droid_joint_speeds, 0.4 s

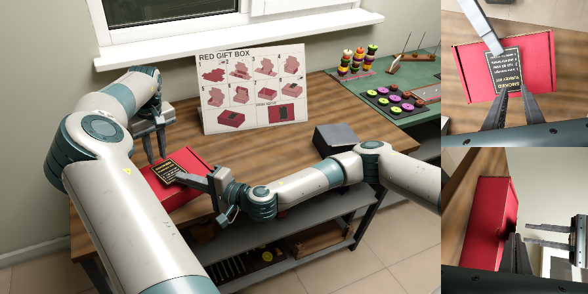R joints 64 19 -90 108 -14 -59 -2, 701 119 96, 84 50 -19, 20 4 98, 0. L joints 107 13 -125 56 -60 73 44, 788 157 121, 4 1 -100, -17 98 0, 28. Torso joints 616. Base. Camera 116 296 751, 66 -35 -67, -47 -88 0

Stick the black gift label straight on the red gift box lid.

[0.00, 0.00, 0.00, 0.00, 0.00, 0.00, 0.00, 1.00, -0.10, -0.02, -0.01, -0.02, -0.04, -0.08, 0.01, 0.78, 0.000, 0.000, 0.000, 0.000]
